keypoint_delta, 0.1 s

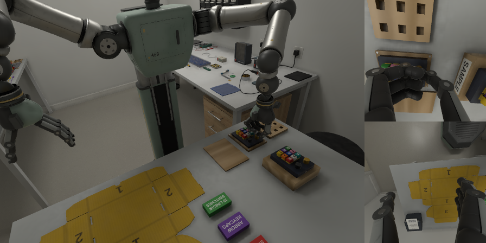R -430 341 429, 0 100 0, 89 0 46, 126, tips 0 -75 145, 23 74 147, 0 74 147, -23 74 147. L 268 559 661, 0 100 -2, 48 -2 -88, 0, tips 0 -9 136, 23 -11 108, 0 -11 108, -23 -11 108. Base. Camera 603, -6 56 82, 99 10 0

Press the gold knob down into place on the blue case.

R501500499499499500499500500 L492489510500500503500500503t500511510i500500501m500500500r500500500 B500500500
